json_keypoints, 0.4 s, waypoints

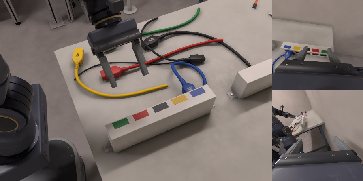R 456 -102 1037, -9 95 -29, 97 1 -25, 110. L 98 500 1044, 76 17 -63, 23 -97 1, 69. Camera 491 442 1538, -57 11 -81, 23 97 -4
{"right": {"points": [467.0, -216.4, 1072.0, 393.6, -102.8, 1053.4, 519.4, -101.2, 1020.7]}, "left": {"points": [7.1, 480.2, 1119.9, 108.0, 457.4, 1044.5, 87.7, 543.6, 1043.4]}}

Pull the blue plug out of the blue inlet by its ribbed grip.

{"right": {"points": [467.0, -215.6, 1072.1, 393.6, -102.1, 1053.3, 519.4, -100.6, 1020.8]}, "left": {"points": [-44.6, 613.5, 1076.9, 41.8, 587.8, 987.8, 26.4, 667.9, 987.1]}}
